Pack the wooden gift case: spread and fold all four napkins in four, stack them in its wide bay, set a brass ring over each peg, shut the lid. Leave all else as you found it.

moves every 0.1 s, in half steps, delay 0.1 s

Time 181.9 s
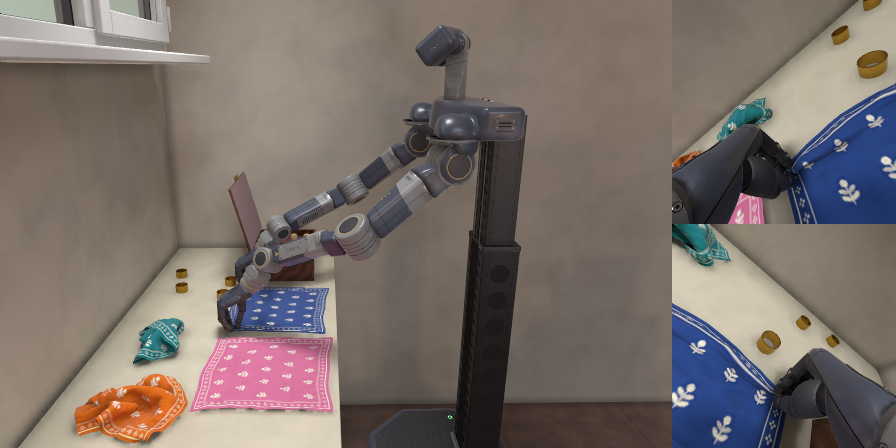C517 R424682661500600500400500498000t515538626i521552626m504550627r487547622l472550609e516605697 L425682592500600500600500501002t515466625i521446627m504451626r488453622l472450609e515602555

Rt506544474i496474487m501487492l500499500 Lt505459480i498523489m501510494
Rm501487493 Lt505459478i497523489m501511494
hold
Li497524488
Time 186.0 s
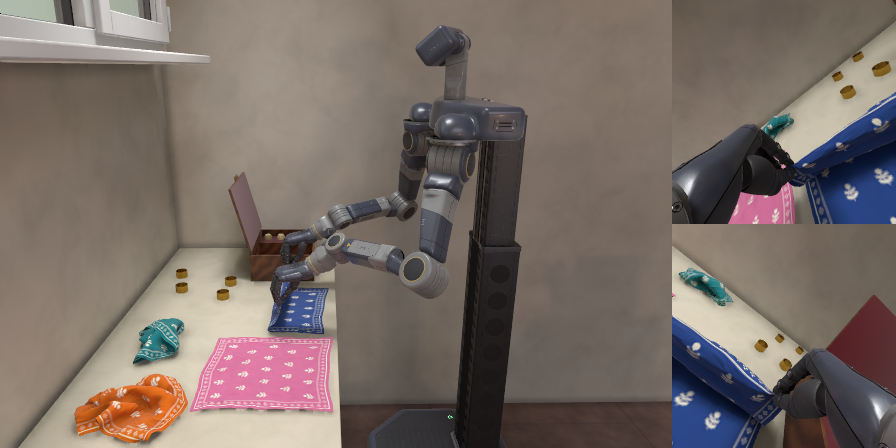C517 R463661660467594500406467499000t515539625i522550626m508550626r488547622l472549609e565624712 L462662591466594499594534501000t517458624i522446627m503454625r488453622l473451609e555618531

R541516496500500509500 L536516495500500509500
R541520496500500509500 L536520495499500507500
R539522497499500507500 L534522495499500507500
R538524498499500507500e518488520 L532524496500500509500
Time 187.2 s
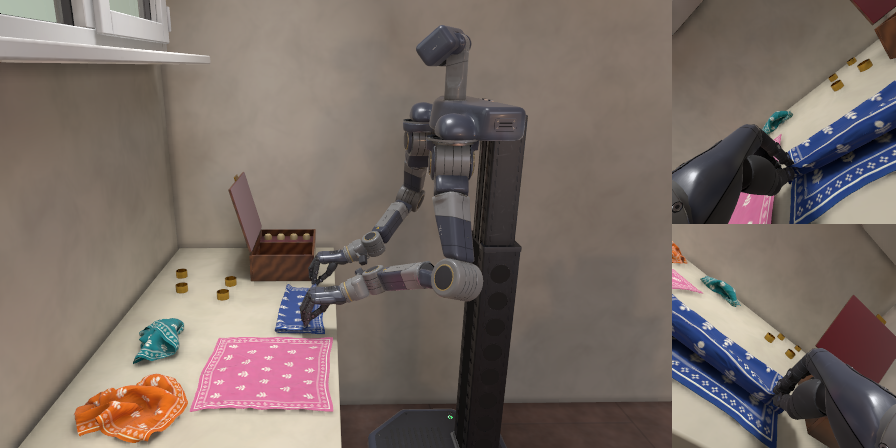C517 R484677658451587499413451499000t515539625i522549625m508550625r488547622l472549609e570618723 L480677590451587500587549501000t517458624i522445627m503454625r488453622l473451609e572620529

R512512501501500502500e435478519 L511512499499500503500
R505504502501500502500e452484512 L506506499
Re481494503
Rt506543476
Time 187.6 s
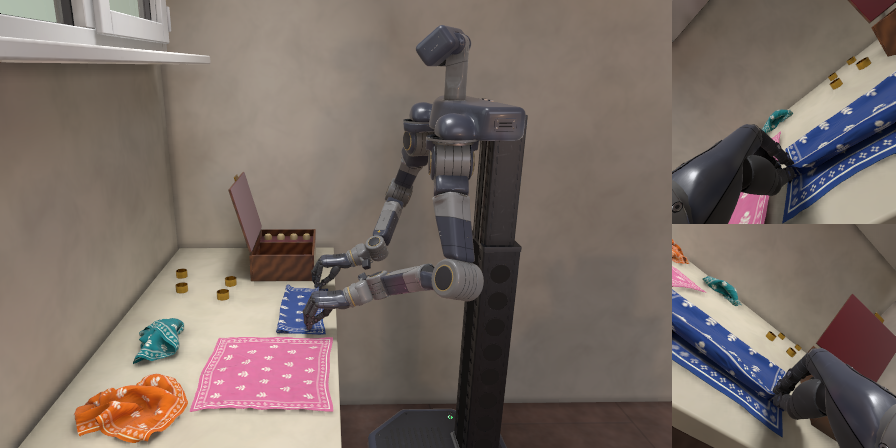C517 R485679658450587499413450499000t515539625i522549625m508549625r488547622l472549609e561614725 L482679590450587499587550501000t517458624i522445627m503454625r488453622l473451609e572620529

R501498502501500502500
hold
hold
hold
Rt505538479i496480490m497490495r500502500l500502500 Lt503466481i497524489m502507495r500498500l499498500
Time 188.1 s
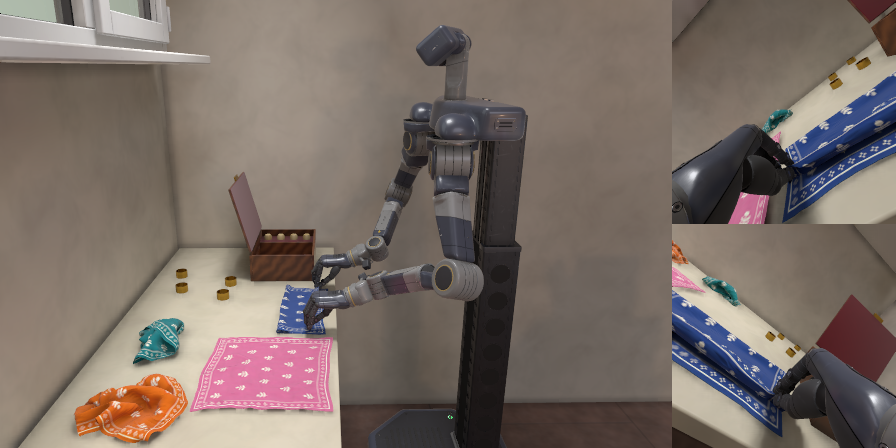C517 R485678658450586499414450498000t515539625i522549625m508550625r488547622l472549609e561614725 L482679590450587499587550501000t517458624i522445627m503454625r488453622l473451609e572620529

Rt502519491i498497498m497500498r500508500l499507501 Lt501484492i499509495m501496498r499490501l499494500
Rt501496498i499511500m498513500r499521502l499517501 Lt499507499i499492499m500485500r499485500l499485501
Rt501486500i499516501m500514500r500515500l500519500 Lt498516500i499488499m500483501r500482500l500482500
Rt500483500i499519500m500516500r501508499 Lt498520502i499487499m501484501l500489500
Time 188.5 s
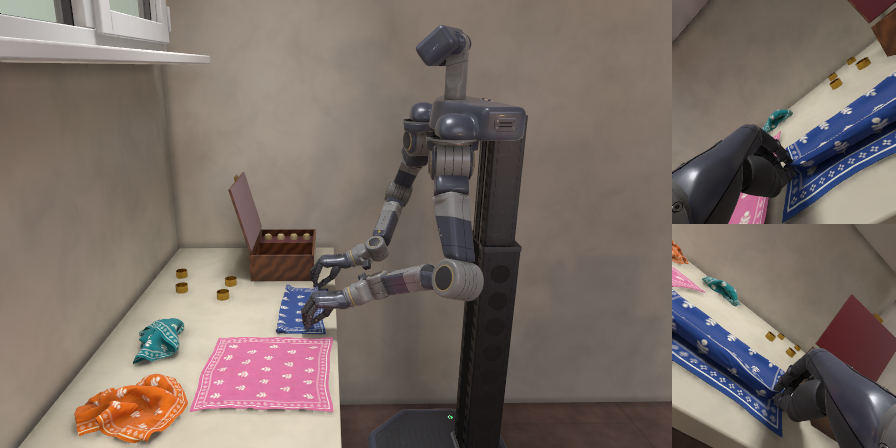C517 R485678658450586500414450499006t516538623i521558626m505559625r487563623l472563610e561614725 L482679589450587499587550501006t516462623i521440626m503442625r487440622l472438610e572620529

Rt499487501i500511499m499509500r501505498l501506499 Lm502488501r501492500l501493499
Rt500496500i500503499l500502499 Lt500505501i500497500m501495500l501496500
Rm500500501
Rt500501500i500498500l500501500 Lt500498500i500501500
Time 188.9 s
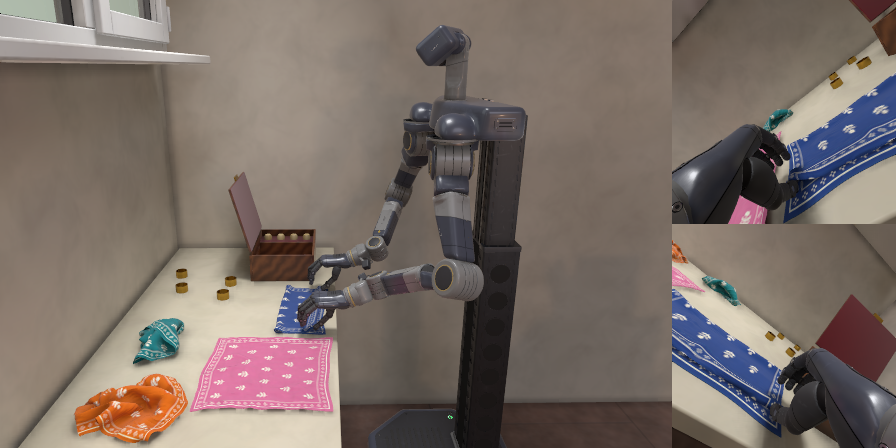C517 R485678658450586499414450498027t515526624i521568625m504568626r488568621l472570609e561614726 L482679589450587499587550501028t515475625i521432626m504432625r488432622l473430609e572620529

Li500501500
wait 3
R502500499
hold
R502500499
hold
hold
R502496499500500496500 L500496500500500496500
R502490499500500491500 L500490500500500491500
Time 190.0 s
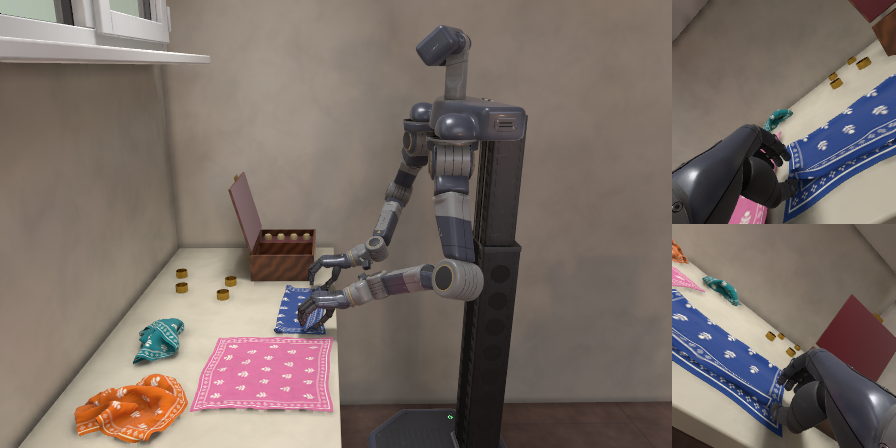C517 R485679658450587499413450498026t515526624i521567625m504567626r488568621l472570609e561614725 L482679589450587499587550501026t515474625i521432625m504432625r488432622l473430609e572620529

R500484500499500485500 L500484500501500486500
R497480499500500479500 L498480501501500481500
R496480497501500477500 L497480504500500475500
R497482495501500472500 L497482504499500473500
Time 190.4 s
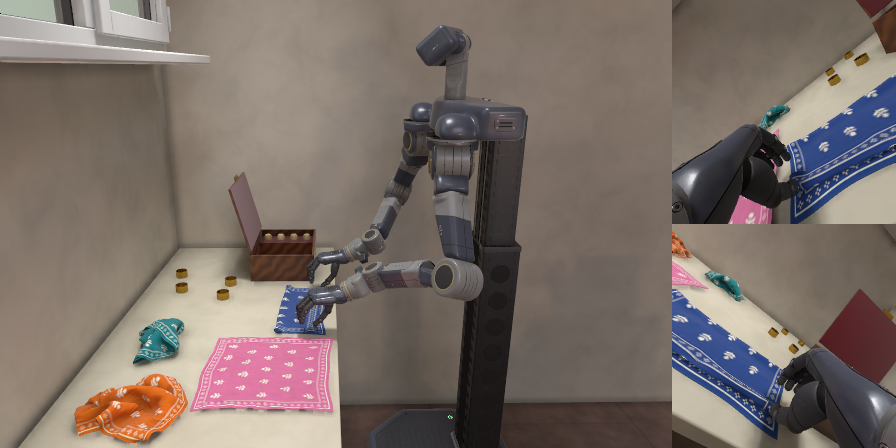C517 R485676658462592500408462499026t515526624i521567625m504567626r488568621l472570609e559612727 L481676590461592500592539502026t515474625i521432625m504432625r488432622l473430609e570619528

R495488496500500470500 L498488505501500472500
R494494494501500472500 L497494506500500470500
R494498494501500472500 L494498506500500470500
R492500493498500471500 L492500506501500472500
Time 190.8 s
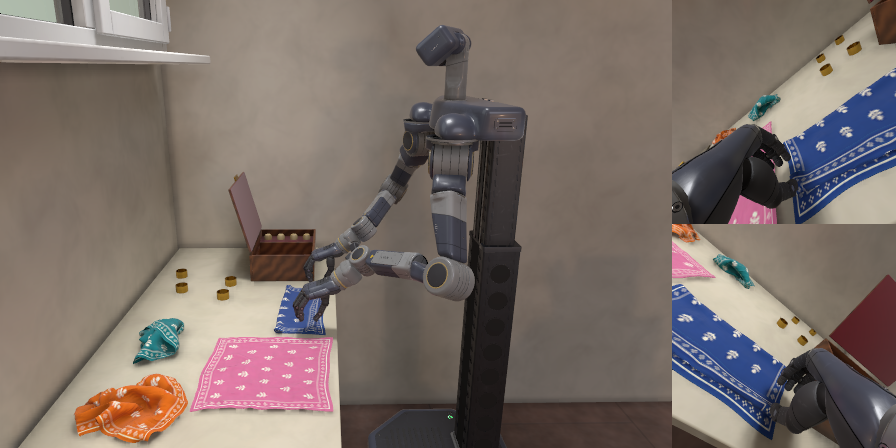C517 R484674657485599500401485498026t515526624i521567625m504567626r488568621l472570609e553611727 L481674591485599500599515502026t515474625i521432625m504432625r488432622l473430609e564619529

R490502494498500471500 L490502507501500472500
R490502494501500472500 L490504510500500470500e447496515
R490504494501500472500 L490504510500500470500
R489506492500500470500e450486486 L489506508499500473500
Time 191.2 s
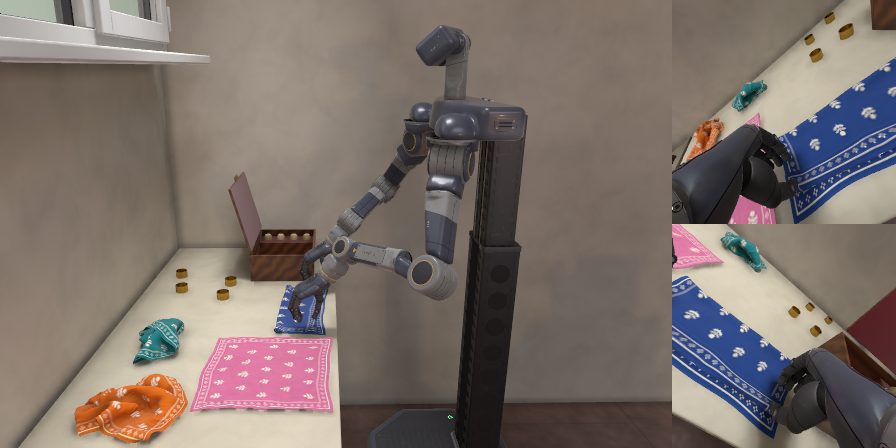C517 R483674656504600500400504498026t515526624i521567625m504567626r488568621l472570609e544609724 L479675593504600500600496502026t515474625i521432625m504432625r488432622l473430609e553618532

R489510492500500475500e453488484 L490510507500500475500
R492512493500500479500e464492483 L490514507500500479500
R495512496500500484500e474494485 L494512506500500484500
R496508497501500488500 L497508504501500488500
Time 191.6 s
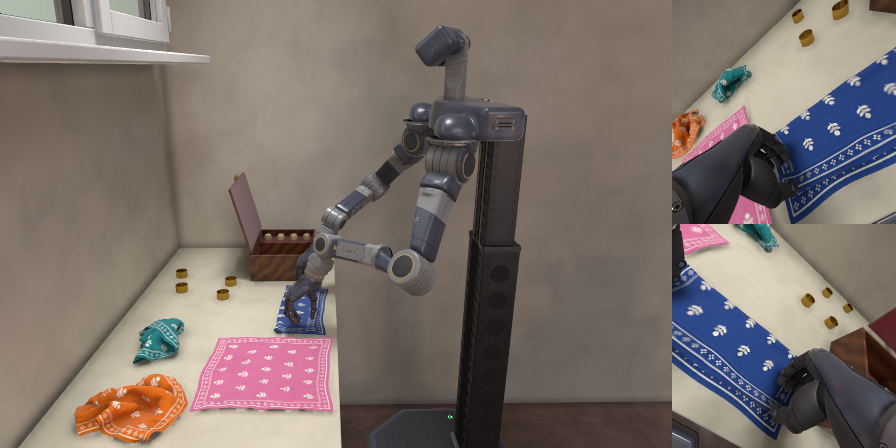C517 R481677654522598501402522498026t515526624i521567625m504567626r488568621l472570609e536607721 L477677594522598500597478502026t515474625i521432625m504432625r488432622l473430609e544617535

R499504498
R502500499499502498500
hold
hold
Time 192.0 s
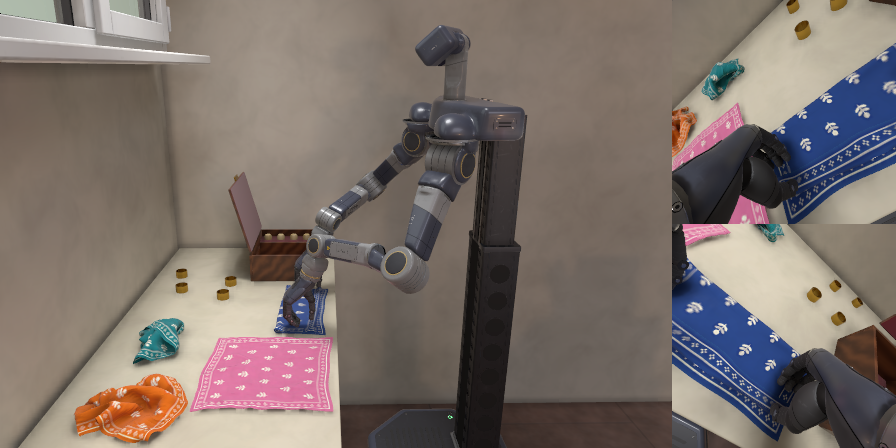C517 R481678654526597500403526499026t515526624i521567625m504567626r488568621l472570609e535607720 L477678595526597500597474501026t515474625i521432625m504432625r488432622l473430609e543616536

R498498501499500503500t500496500i500504500m500505499r500504500l500504500 L497498499499500503500t500504500i500497500m500496500r500497500l500496500
R490496503500500504500t500494500i500506500m500506499r500506500l500506500 L492494498500500504500t500506500i500494500m500494500r500494500l500494500
R485492506499500507500 L488492495499500507500
R480490509501500511500m500503500 L486490494501500511500
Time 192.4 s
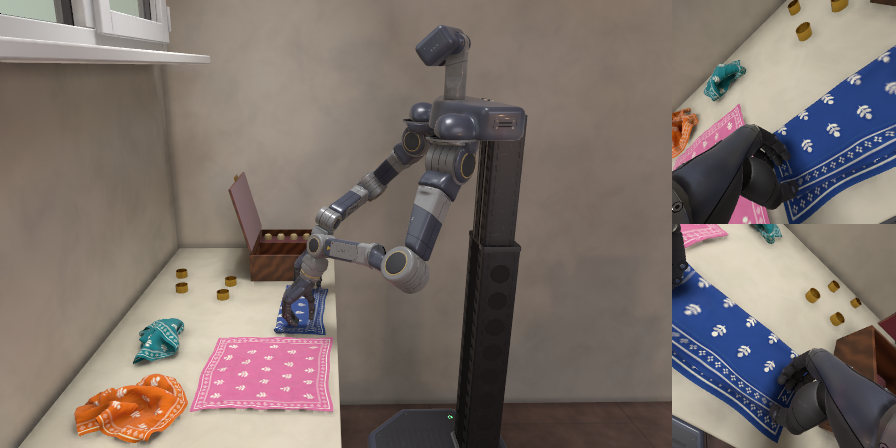C517 R479677654524597500403524499034t515522624i521572625m504572625r488572621l472574609e535607721 L476677594524597500597476501035t515478625i521429626m504428625r488428622l473426610e543616536

R476490511500500513500 L483492493500500513500
R474492511500500513500 L481492494500500513500
R475496513500500513500 L481494494500500513500
R477498512499500514500 L481496494500500513500
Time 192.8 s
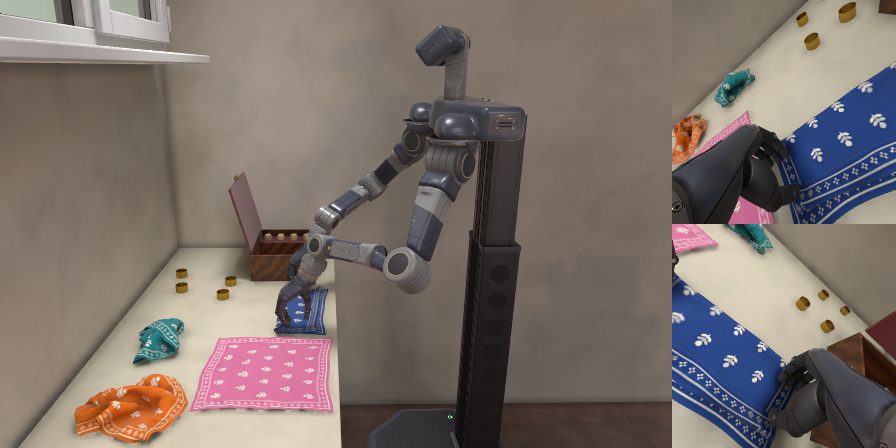C517 R473676656515599500401515499038t515520624i521573625m504573625r488574621l472576609e536607722 L471676593515599501599485501038t515480625i521427626m504426625r488426622l473424609e544616535

R479500511499500514500 L483500493499500514500
R482502512500500513500e505500504 L485504492499500514500
R483508511500500513500 L486510494500500513500
R484514508500500513500 L488514495499500512500
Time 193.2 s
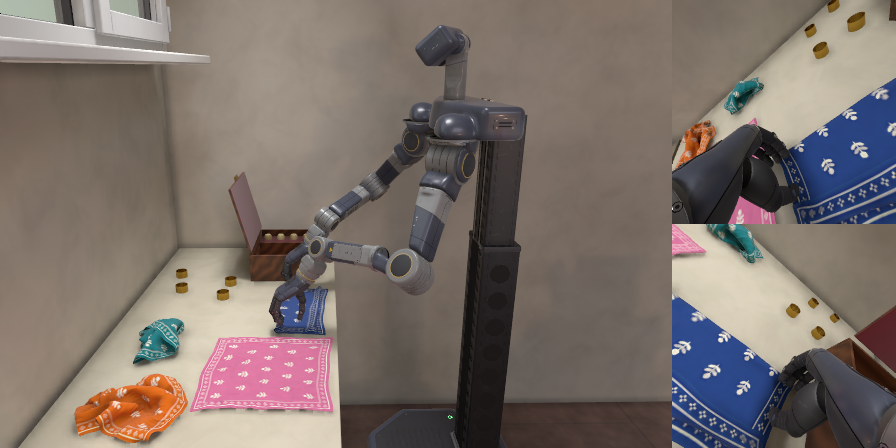C517 R468676659505600500400505499038t515520624i521573625m504573625r488574621l472576609e538607723 L466676592504600500600496501038t515480625i521427626m504426625r488426622l473424609e546618535

R491520505 L494520497499500507500e504502503
R497524504 L497524499e499502503
R502522499 L500522500e498502505
R502514499 L502514499e500502504
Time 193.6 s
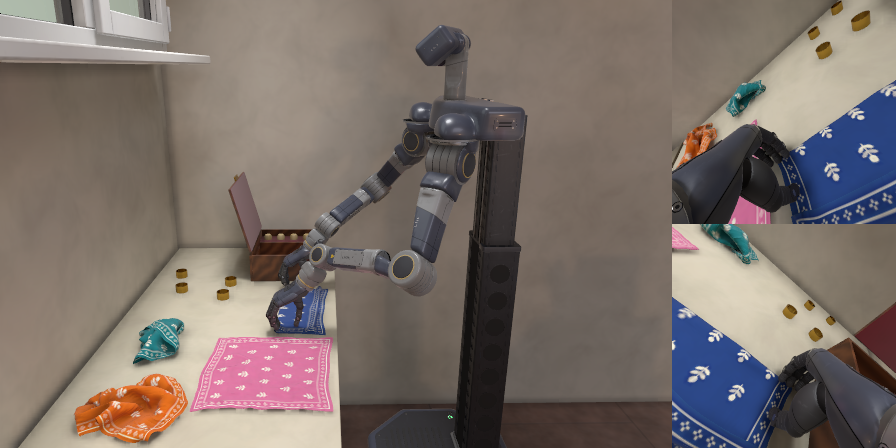C517 R466681660500600500400500499038t515520624i521573625m504573625r488574621l472576609e539609721 L464681591500600500600500501038t515480625i521427625m504426625r488426622l473424609e547619536

R502506499 L502506499e499502503
Le498500501
hold
Rm500500501
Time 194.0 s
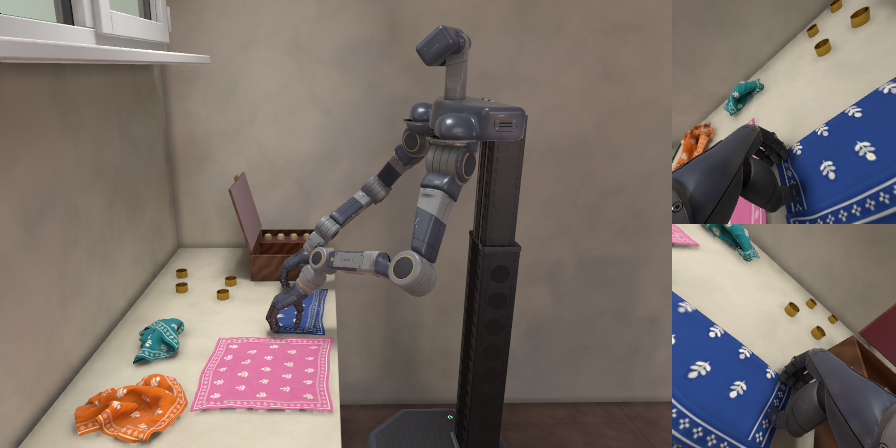C517 R466682660500600500400500499038t515520624i521573625m504573625r488574621l472576609e539610721 L464682591500600500600500501038t515480625i521427625m504426625r488426622l473424609e547619536

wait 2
Rt500505500i500496500m500495500r500496500l500495500 Lt500493500i500505500m500505501r500506500l500504500
Lm500505500
Ri500496500m500495500r500496500l500495500 Lt500493500i500505500m500505500r500506500
Rt500504500i500496500m500495500r500496500l500495500 Lt500493500i500505500m500506500r500506500l500504500
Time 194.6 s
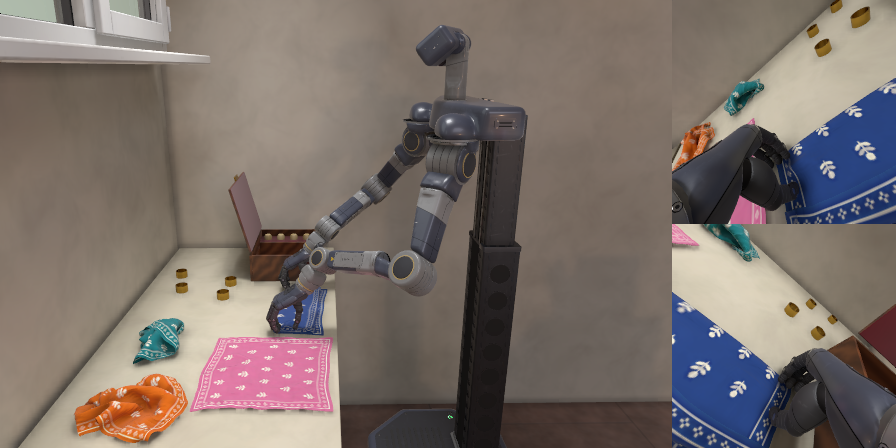C517 R466682660500600500400500499032t515523624i521570625m504569625r488571621l472572609e539610721 L464682591500600500600500501030t515475625i521431625m504430625r488431622l473428609e547619536

Rt500504500i500496500m500495500r500496500l500495500 Li500505500r500506500l500505500
Rt500504500i500496500m500495500r500496500l500495500 Lt500494499i500506500m500505500r500506500
Rt500505500i500496500m500495500r500496500l500495500 Lt500493499i500506500m500506500r500506499l500505500
Rt500505500i500496500m500495500r500496500l501494500 Li500506500r500506500l500505500
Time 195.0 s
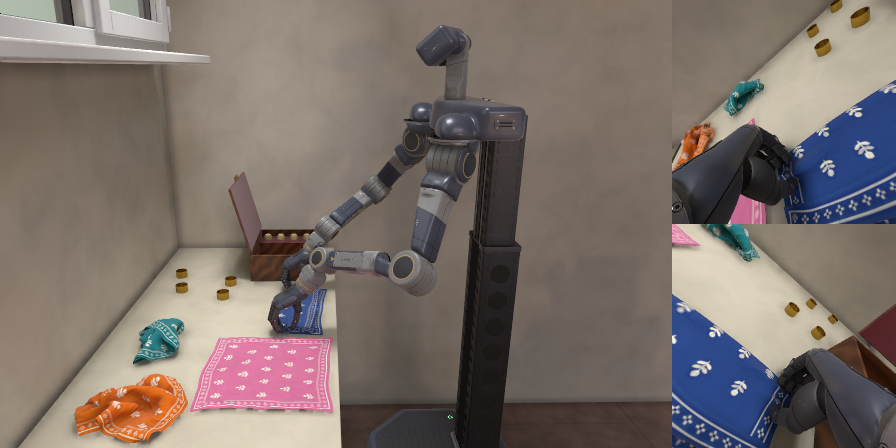C517 R466682660500600500400500499025t515525624i521565625m504564625r488566621l472566609e539610721 L464682591500600500600500501019t515470625i521436626m504436625r488438622l473432610e547619536

Rt500506500i500496500m500495500r500496500l501494500 Li500506500m500505500r500506500l500506500
Rt501506500i500495500m500495500r500496500l500494500 Lt500496500i500506500m500506500r500505500l500506500
Rt501507499i500495500m500495500r500496500l500495500 Li500507500m500506500r500506500l500506500
Rt501508499i500495500m500495500r500496500l500495500 Lt500496500i500507499m500506499r500506500l500506500
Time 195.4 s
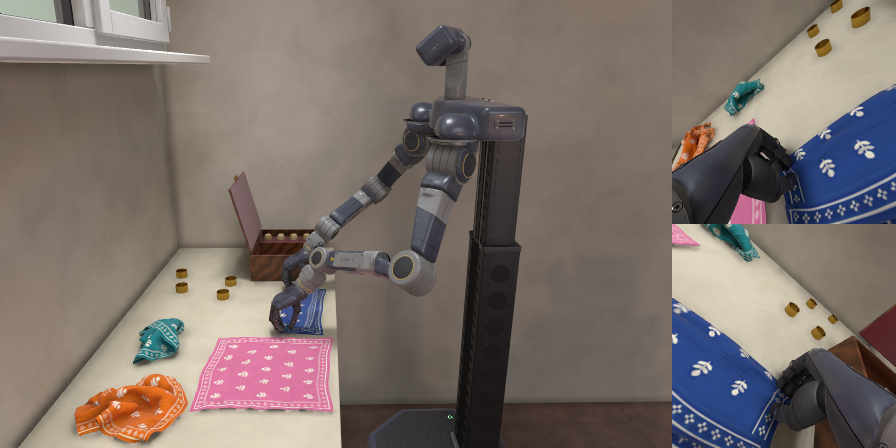C517 R466682660500600500400500499016t514528625i521560625m504558625r488561621l472559609e539610721 L464682591500600500600500501007t515464624i521443626m504442626r488445622l472440610e547619536

Ri500495500m500495500r500496500l500495500 Lt500496500i500507499m500506500r500505500l500506500
Rt500506500i500495500m500495500r500496500l500495500 Lt500495500i500507499m500506500r500506499l500506500
Rt500505500i500494500m500495500r500496500l500494500 Lt500495500m500505500l500506500
Rt500505500i500494500m500495500r500496500 Lm500506500l500505499
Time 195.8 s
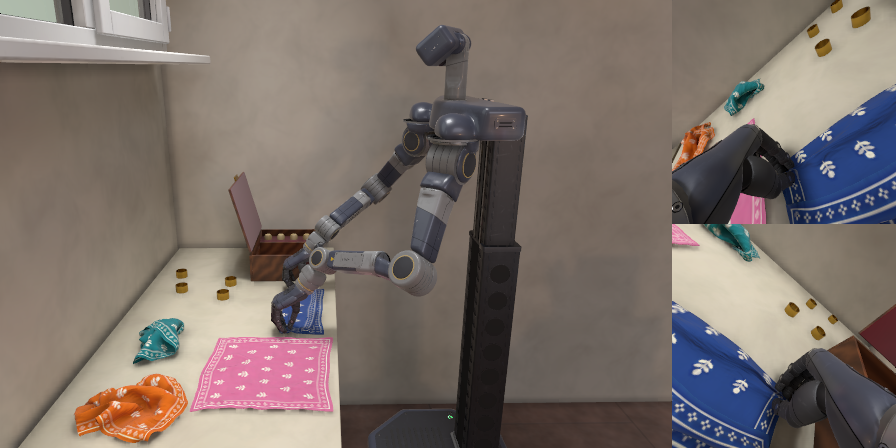C517 R466682660500600500400500499005t515534625i521555626m504552626r488556621l472552610e539610721 L464682591500600500600500501000t515462625i522448626m504449626r488453621l472448610e547619536

Rt500501500i500493499m500494500r500496500 Lt502482494i498511496m501505498
Rt500504499m500498499r500494500 Lt504467485i497519492m501508495
Rt501520494i499489496m500494497r500494500 Lt506456475i496526487m501511492
Rt503535485i498482492m501491494 Lm501511493
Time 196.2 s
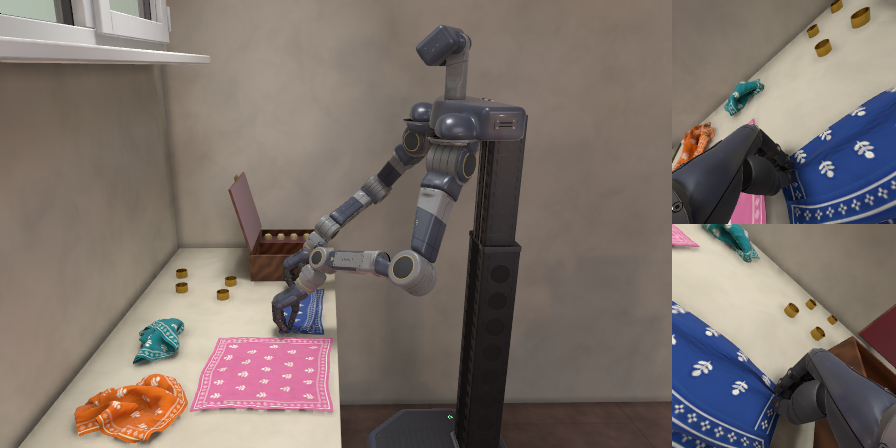C517 R465682660500600500400500499002t515534625i521551626m504550626r488551622l472549609e539610721 L464682591500600500600500501000t514461625i522448626m504451625r488453621l472451609e547619536

Rt505543477i497477488m501487493 Lt506458476
Ri497476488
hold
hold
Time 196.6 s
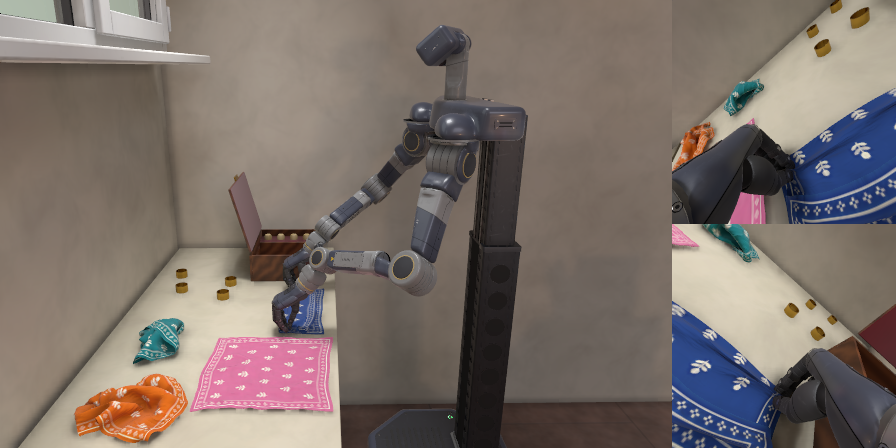C517 R465682660500600500400500499000t516537625i522552626m506552627r488547621l472549609e539610721 L465682592500600500600500501000t513459624i522448626m502452625r488454621l472451609e547619536

Rm499486492
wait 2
R504498500 L503498496
R506492499 L504490498
R507482501 L505480497m503511494
R510470502 L508470498
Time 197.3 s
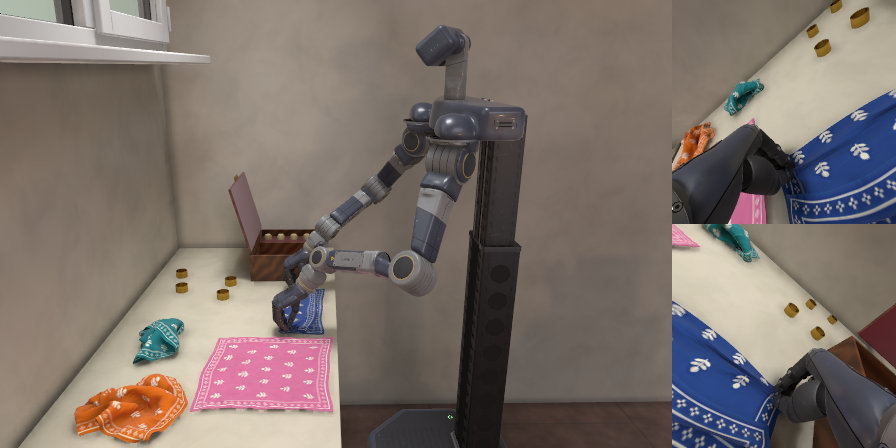C517 R466681660500600500400500499000t516537625i522552626m507552627r488547621l472549609e540609721 L465681591500600500600500501000t513459624i522448626m502452625r488454621l472451609e547619536

R514464501 L515466499
R519462501 L518464500
R521464500e504488516 L520464499e507494487
R523466501e504488516 L522466499e506494486
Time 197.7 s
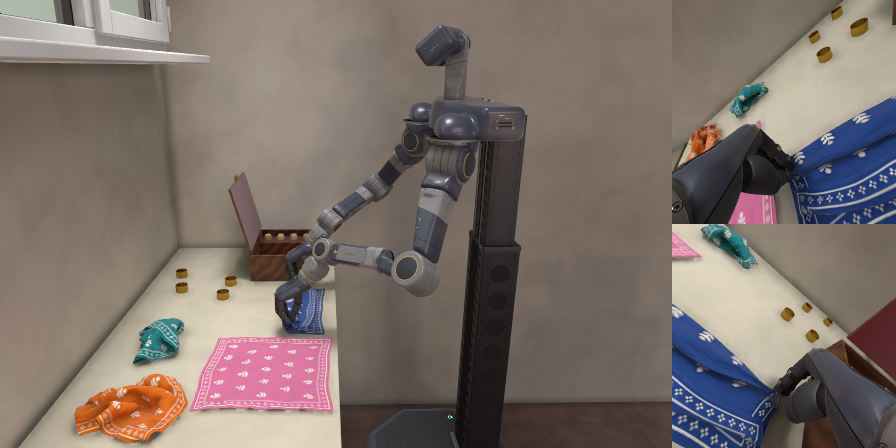C517 R470672660500600500400500499000t516537625i522552626m507552627r488547621l472549609e541607725 L468673591500600500600500501000t513458624i522448626m502451625r488454621l472451609e549618534

R528470501e508492516 L527468499e511498487
R531472499e512494514 L531470499e515500490
R534476500 L534474500500500500500e518500491
R537480501 L536480499e520500491
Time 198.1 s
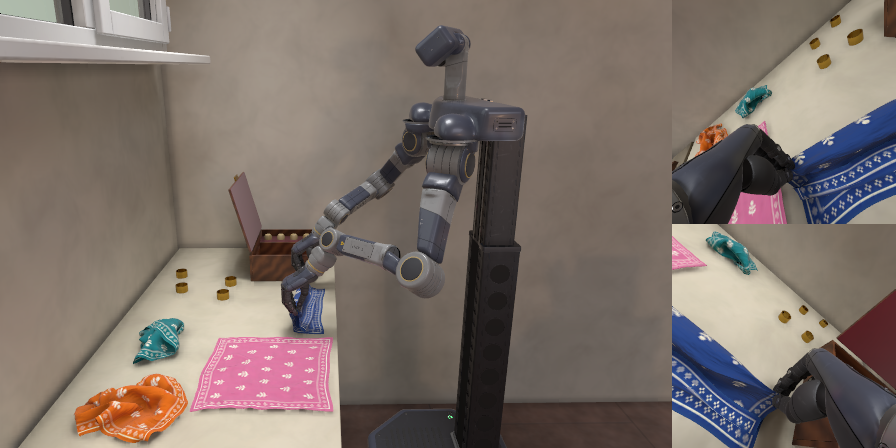C517 R475667660500600500400500499000t516537625i522552626m507552627r488547621l472549609e544606728 L473667591500600500600500501000t513458624i522448626m502451625r488454621l472451609e553618531

R535484502 L534486500
R532488501 L530490500
R525494500 L524494498
R516496500 L518496500
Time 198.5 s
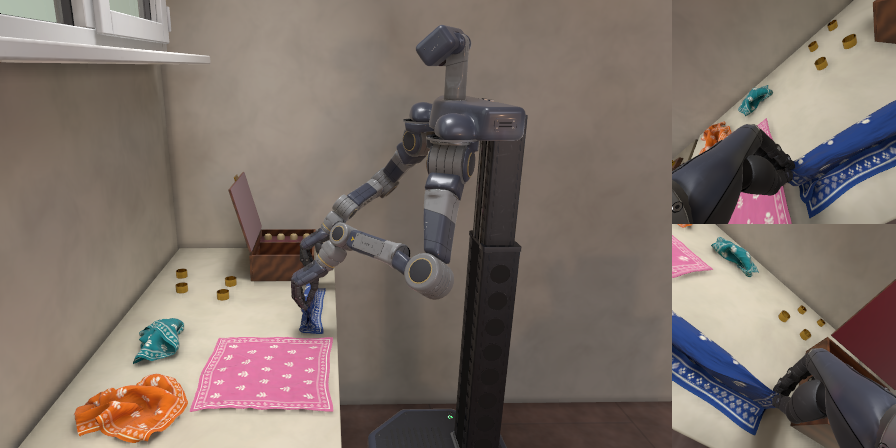C517 R482664660500600500400500499000t516537625i522552626m507552627r488547621l472549609e548606730 L480664591500600500600500501000t513458624i522448626m502451625r488454621l472451609e557618530

R509498500
hold
L502500499
hold
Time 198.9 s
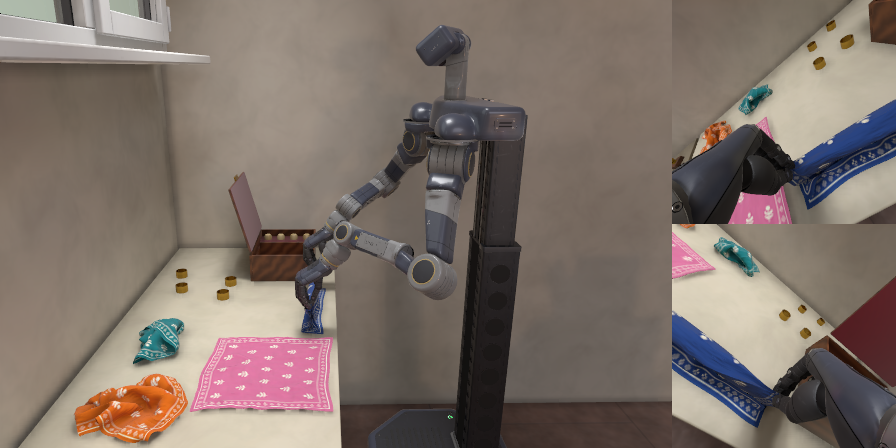C517 R483664660500600500400500499000t516537625i522552626m507552627r488547621l472549609e548606730 L481664592500600500600500501000t513458624i522448626m502451625r488454621l472451609e557618530

hold
hold
L502498499
hold
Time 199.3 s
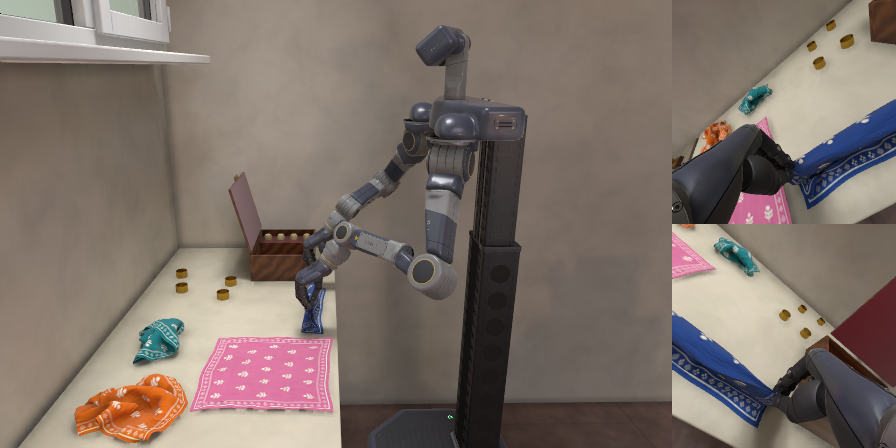C517 R483664660500600500400500499000t516537625i522552626m507552627r488547621l472549609e548606730 L482664591500600500600500501000t513458624i522448626m502451625r488454621l472451609e557618530

R502496499 L502494499
R504490500 L504490500
R506482499 L506482499
R507476501 L508476498
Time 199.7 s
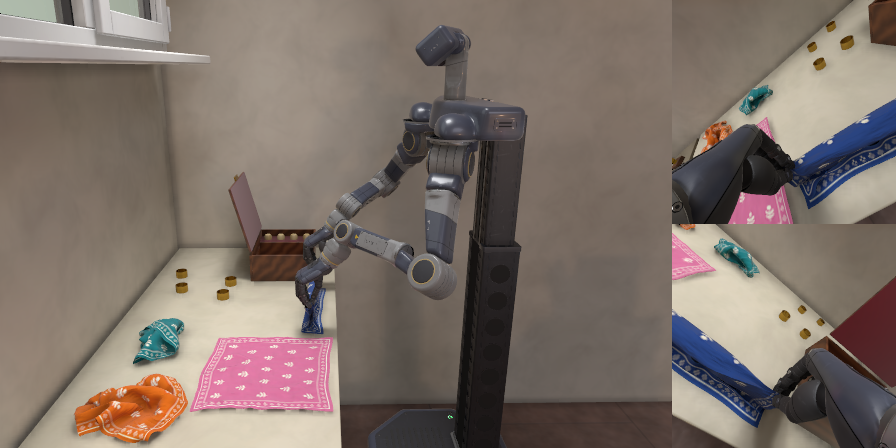C517 R484662660500600500400500499000t516537625i522552626m507552627r488547621l472549609e548605730 L482662591500600500600500501000t513458624i522448626m502451625r488454621l472451609e557618529

R507470501 L508470498
R505466502 L509466500
R507468501 L509468500
R507472501 L507472501
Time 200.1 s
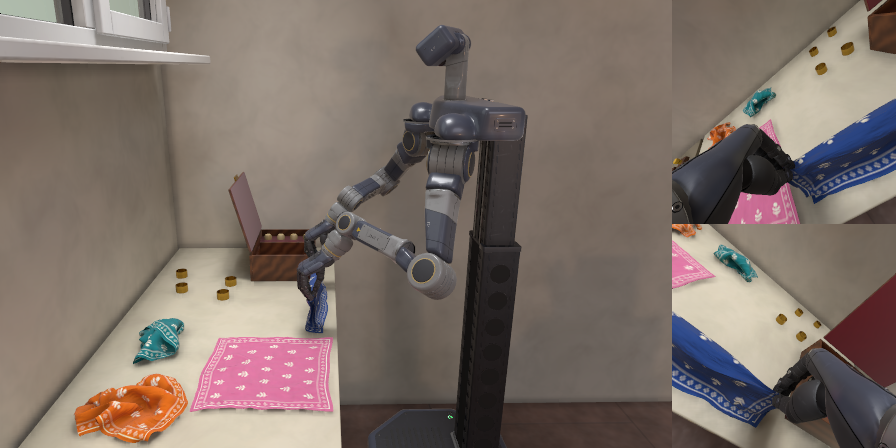C517 R485655660500600500400500499000t516537625i522552626m507552627r488547621l472549609e548604731 L483655591500600500600500501000t513458624i522448626m502451625r488454621l472451609e557617529

R504476500e491490505 L506478499
R504484500 L504484500
R504492500 L504490498
R502496499
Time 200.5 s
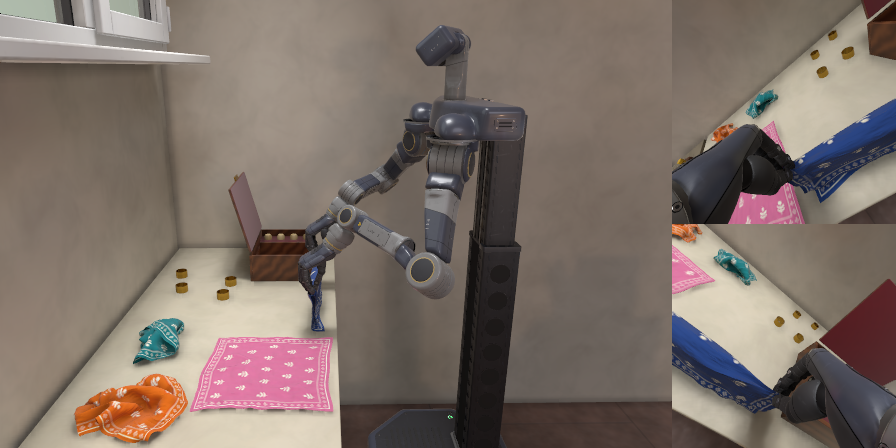C517 R485652660500600500400500499000t516537625i522552626m507552627r488547621l472549609e547603732 L484651591500600500600500501000t513458624i522448626m502451625r488454621l472451609e556617529

hold
hold
R503500501
hold
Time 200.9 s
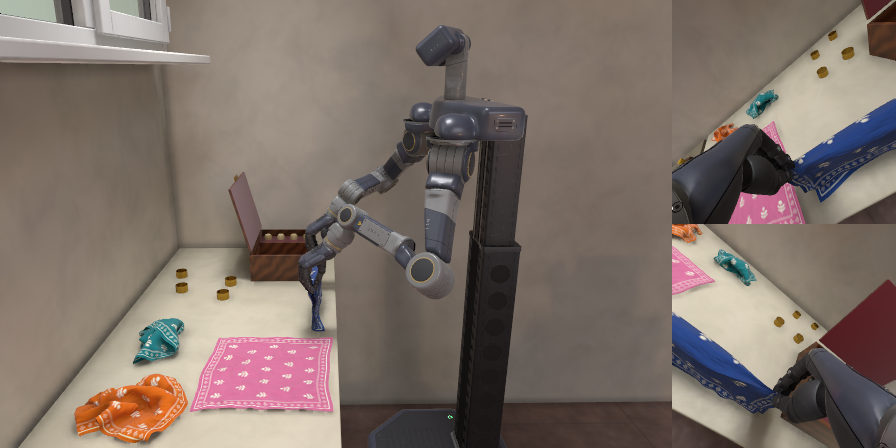C517 R485651660500600500400500499000t516537625i522552626m507552627r488547621l472549609e547603732 L484651591500600500600500501000t513458624i522448626m502451625r488454621l472451609e556617529

hold
R496500500 L496502500
R487504500 L487504500
R477508499 L478508501e482496500
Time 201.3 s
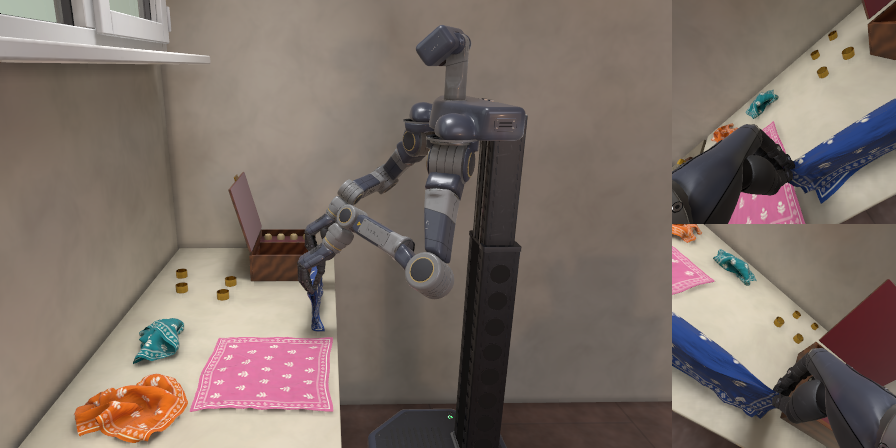C517 R484652660500600500400500499000t516537625i522552626m507552627r488547621l472549609e546603732 L483652592500600500600500501000t513458624i522448626m502451625r488454621l472451609e555617529

R470510498 L470512498
R463514499 L465514498
R460518501 L462518500
R460522501e478498489 L461520498
